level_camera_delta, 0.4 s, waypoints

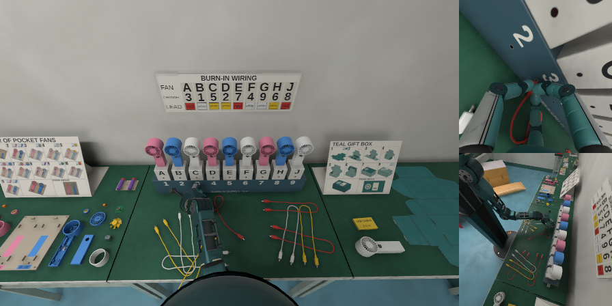R -149 752 489, 4 56 83, 89 -40 23, 1, tips 0 -12 150, 2 1 144, -12 7 150. Base. Head 0 46. Camera 813, 0 72 70, 100 0 0

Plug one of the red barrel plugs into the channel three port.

R500500508500500500515t499525483i489492491m529475471 B500500500
